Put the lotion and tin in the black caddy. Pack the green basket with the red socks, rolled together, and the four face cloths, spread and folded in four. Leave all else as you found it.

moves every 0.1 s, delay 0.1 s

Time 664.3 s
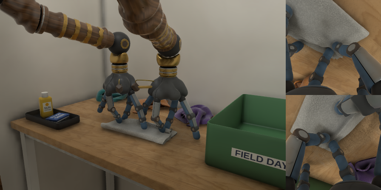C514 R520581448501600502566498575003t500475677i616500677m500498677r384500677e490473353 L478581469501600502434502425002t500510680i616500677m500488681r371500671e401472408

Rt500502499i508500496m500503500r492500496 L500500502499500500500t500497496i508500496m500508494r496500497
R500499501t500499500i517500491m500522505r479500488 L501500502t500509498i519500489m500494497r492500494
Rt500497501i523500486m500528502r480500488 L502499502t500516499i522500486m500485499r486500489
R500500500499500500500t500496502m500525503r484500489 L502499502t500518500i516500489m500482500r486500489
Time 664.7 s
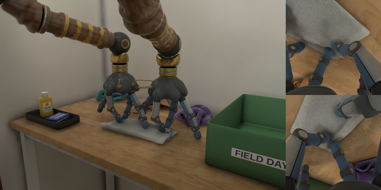C514 R520581448500600502566498575007t500476677i623500673m500502677r375500673e490473353 L478581470500600501434501425004t500512678i624500673m500488678r368500669e402472408

R500500500t500497502i514500490m500516500r488500491 L501499502t500515501i512500491m500487502e510498499
R500499501t500498501i509500493r491500492 L501499501500500501500t500509501m500495501e510498499
R499499501500500501500t500498501r494500495 L501499500t500505500i506500496
R499499500 L500499502t500502500m500501500
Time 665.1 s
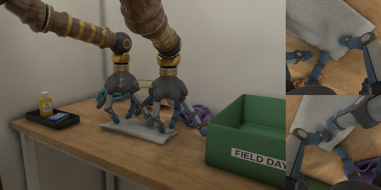C514 R521581448500600501566499575035t500472679i644500659m500527679r357500660e491473354 L480581471500600501434500425039t500531679i642500660m500472679r355500659e405471408

R500499500 L501499502499500500500t500495499i499500501m500506498r501500500
Lt500491497i493500506m500510495r505500504
L500499500i492500506r508500507
Li492500506r507500506
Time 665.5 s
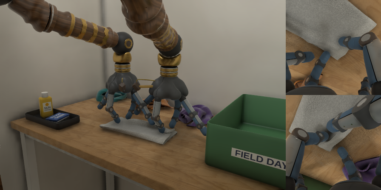C514 R521581449499600501566500575038t500471679i646500658m500528679r354500657e491473355 L480581471500600500434499425034t500530678i644500659m500476678r358500661e407471408

Rt500501500 Lt500503503i506500495m500491504r495500496
R499499499 Lr494500495
R499496500 L499495499
R499494500 L499490499r494500495
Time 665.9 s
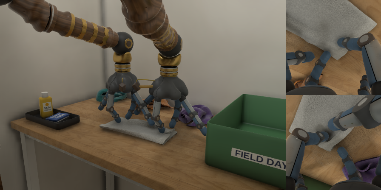C514 R520581449499600501566500575037t500471679i646500658m500528679r354500657e491473355 L480581471499600500434499425032t500527678i643500660m500475678r361500664e407471408

R499491499 L498486500r494500495
R499488498 L496483500500501500500
R499487499500501500500 L491482501500503500500
R497489499500502500500 L485484502500504500500
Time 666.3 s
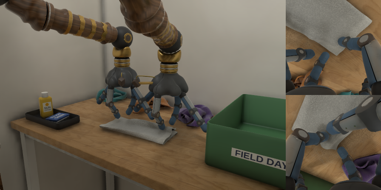C514 R520577449499600501566499575037t500472679i646500658m500528679r354500657e490474353 L480575472500600500434500425036t500528679i646500658m500472679r355500658e404472408

R496491498500504500500 L482485503500505500500
R495493498499505500500 L479487504500506500500
R494495498499505500500 L478487505499506500500
R494497497500506500500 L478487504499506500500
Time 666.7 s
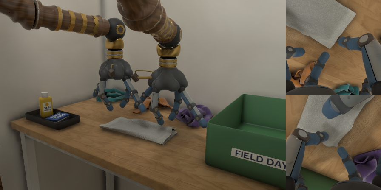C514 R519573448499600501570500572037t500472679i646500658m500528679r354500657e489474352 L472568473500600501428500431036t500528679i646500658m500472679r355500658e395474407

R494498497500507500500 L479488504500506500500
R494497497500507500500 L479488503500507500500
R494497496500507500500 L480488503500508500500
R494498496500507500500 L481488503500508500500
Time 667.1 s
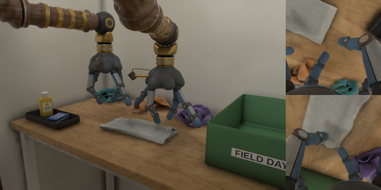C514 R517572447499600501577500564037t500472679i646500658m500528679r354500657e487474350 L463562475500600500421500438036t500528679i646500658m500472679r355500658e386475407

R494498497500507500500 L483489503501509500500
R494498497500506500500 L483490502501510500500
R494497496500506500500 L484490501501511500500
R494497496500507500500 L485490502502511500500
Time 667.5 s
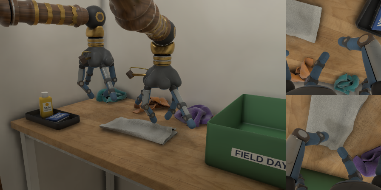C514 R515571446499600501583500556037t500472679i646500658m500528679r354500657e486474348 L456558476501600501414501449036t500528679i646500658m500472679r355500658e378475406

R494498497500507500500 L484490502502510500500
R493498497500507500500 L484490501501510500500
R494498497500507500500 L484490501501511500500e483498502
R494498496500507500500 L485489502501511499500
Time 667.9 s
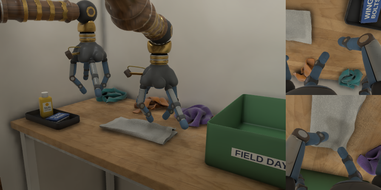C514 R512570445500600501589500546037t500472679i646500658m500528679r354500657e484475347 L448553478501600503406502466036t500528679i646500658m500472679r355500658e370474405

R494497497500507500500 L484490502502511500500
R494497497500507500500 L484490501502510500500
R495497496500507500500 L485489501501510499500
R495498496500506500500 L484490501501511500500
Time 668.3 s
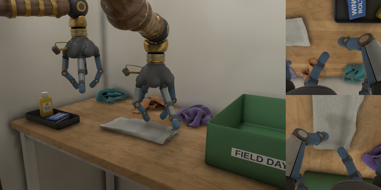C514 R509569444500600501593500536037t500472679i646500658m500528679r354500657e483475345 L441549479503600506402504482036t500528679i646500658m500472679r355500658e361473406

R494498496500506500500 L486491501501510500500
R495498497500506500500 L488491502501508500500
R497498498500504500500 L490493501501507500500
R498499498500503500500 L493495500501505500500
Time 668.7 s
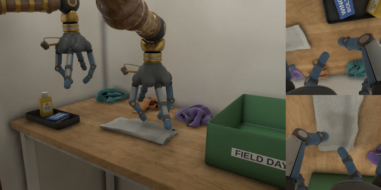C514 R507569442500600501596500526037t500472679i646500658m500528679r354500657e481475343 L435544480504600507400504498036t500528679i646500658m500472679r355500658e354472406

hold
hold
L500499498500500500500
hold
R500499499
